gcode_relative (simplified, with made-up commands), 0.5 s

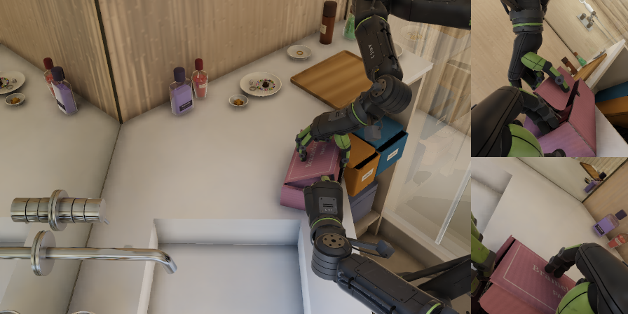R 412 -17 942, 3 0 -100, 99 -12 3, 74, tips 16 0 124, 24 88 125, 7 90 124, -10 41 62, -21 40 56. L 397 89 913, 10 -63 -77, -6 77 -63, 27, tips 15 -26 124, 24 -68 125, 6 -68 125, -10 -40 66, -21 -39 60. Base. Camera 456 831 1715, 13 -72 -68, -98 -18 0

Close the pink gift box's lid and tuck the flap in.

T1 G91 G1 X-6.1 Y-1.0 Z-10.1 A0.1 B1.1 C0.0 S58.2
T1 M100 (thumb) 1.3 0.5 0.4
T1 M100 (index) 0.0 -1.0 0.0
T1 M100 (middle) 0.1 -1.6 0.3
T1 M100 (ring) 0.1 1.0 -2.6
T1 M100 (little) -0.8 1.0 -2.7
T2 G91 G1 X-0.4 Y-0.2 Z0.2 A0.0 B-0.1 C0.0 S11.7
T2 M100 (middle) -0.2 1.5 -0.2
